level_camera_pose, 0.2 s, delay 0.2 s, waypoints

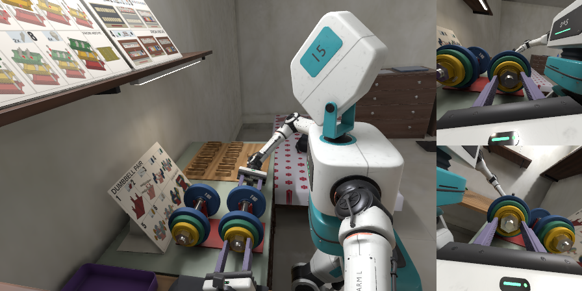R 62 597 865, -23 0 -97, -94 -24 23, 64. L 1 594 594, 22 0 98, 95 -25 -21, 63. Base. Camera 695, -4 40 92, 99 10 0
R515649466477500403406476523064 L500649399522500598595475479063 B500500500

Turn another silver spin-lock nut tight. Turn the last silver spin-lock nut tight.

R515649467477500403405478523064 L500648398522500597595479478064
